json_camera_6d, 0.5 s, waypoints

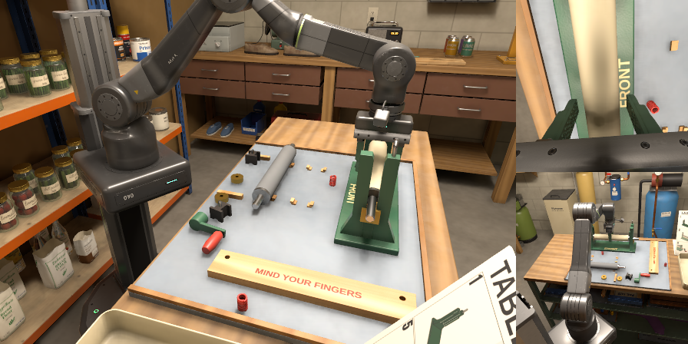R 262 -9 790, 1 88 47, -95 -15 28, 64. Base. Camera 468, -1 -88 -47
{"arm": {"position": [0.262, -0.009, 0.790], "rotation": [-0.320, 0.446, -0.836, -0.948, -0.146, 0.285], "gripper": 0.064}, "base": [0.000, 0.000, 0.000]}

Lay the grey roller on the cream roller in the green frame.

{"arm": {"position": [0.232, -0.071, 0.779], "rotation": [-0.320, 0.447, -0.835, -0.947, -0.144, 0.286], "gripper": 0.064}, "base": [0.000, 0.000, 0.000]}
